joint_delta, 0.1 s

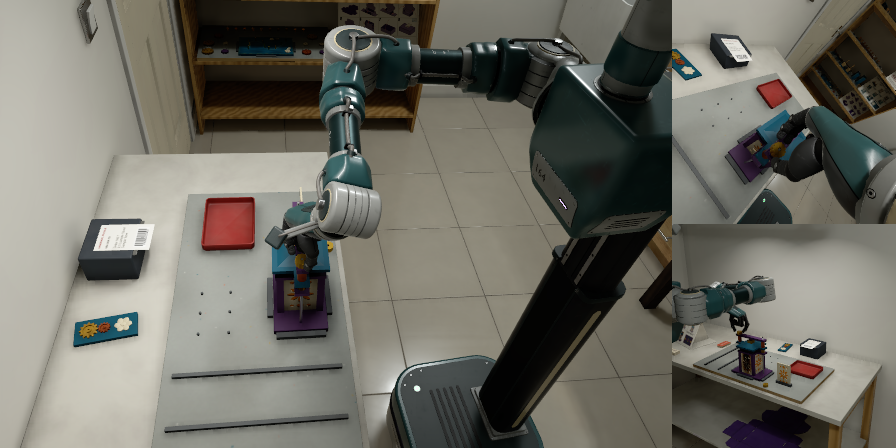R joints 91 15 -99 97 72 -114 151, 512 -23 241, 1 0 -100, 31 -95 0, 30, tips 15 25 124, 24 69 126, 6 69 126, -10 40 66, -22 39 59. Torso joints 785. Base. Camera 609 552 916, -18 -68 -71, -98 20 6

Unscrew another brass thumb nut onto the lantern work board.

R499498488498501512505490t500505500i500495500m500495500r500500500l500500500 T503
